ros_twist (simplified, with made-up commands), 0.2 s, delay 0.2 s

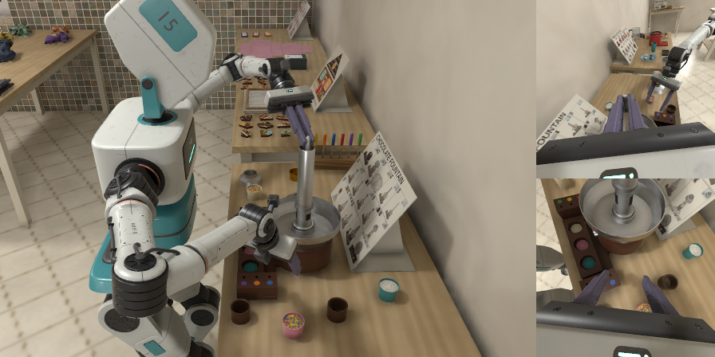R 387 -190 131, 25 43 -87, 87 -50 0, 78. L 458 2 395, 31 -81 -50, -93 -36 0, 11. Base. Camera 336 -1056 910, 1 86 -51, 100 -2 0

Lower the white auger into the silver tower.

right_twist: {linear: {x: -0.050, y: -0.170, z: 0.015}, angular: {x: 0.15, y: -0.11, z: -0.28}}
right_gripper: {position: 0.078}
left_twist: {linear: {x: 0.004, y: 0.000, z: 0.000}, angular: {x: 0.00, y: 0.00, z: 0.00}}
left_gripper: {position: 0.026}
cmd_vel: {linear: {x: 0.000, y: 0.000}, angular: {z: 0.00}}
